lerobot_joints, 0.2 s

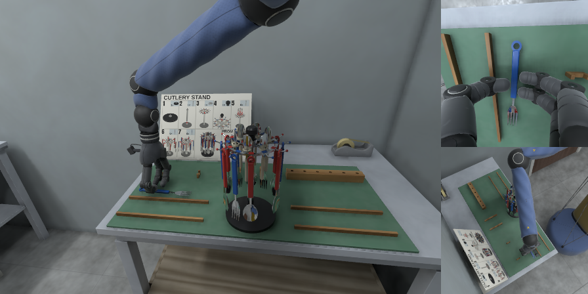R joints 75 14 -112 84 -65 -7 163, 688 24 26, -10 0 -99, 99 -6 -10, 13, tips 0 -19 159, 15 17 160, -15 17 160. Torso joints 894. Base. Camera 76 -320 504, 88 16 -44, 15 -99 -5
{"j1.pos": 74.6, "j2.pos": 13.9, "j3.pos": -111.6, "j4.pos": 83.5, "j5.pos": -65.1, "j6.pos": -6.7, "j7.pos": 163.5, "grip.pos": 9, "thumb_x.pos": 0.0, "thumb_y.pos": -18.7, "thumb_z.pos": 158.6, "index_x.pos": 15.2, "index_y.pos": 17.3, "index_z.pos": 160.5, "middle_x.pos": -15.2, "middle_y.pos": 16.8, "middle_z.pos": 160.5, "t1.pos": 894.0, "forward.pos": 0.0, "left.pos": 0.0, "turn_left.pos": 0.0}

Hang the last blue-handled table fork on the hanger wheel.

{"j1.pos": 74.4, "j2.pos": 14.0, "j3.pos": -111.6, "j4.pos": 83.4, "j5.pos": -64.9, "j6.pos": -6.8, "j7.pos": 163.3, "grip.pos": 9, "thumb_x.pos": 0.0, "thumb_y.pos": -18.8, "thumb_z.pos": 158.5, "index_x.pos": 15.2, "index_y.pos": 17.1, "index_z.pos": 160.5, "middle_x.pos": -15.2, "middle_y.pos": 16.9, "middle_z.pos": 160.4, "t1.pos": 894.0, "forward.pos": 0.0, "left.pos": 0.0, "turn_left.pos": 0.0}
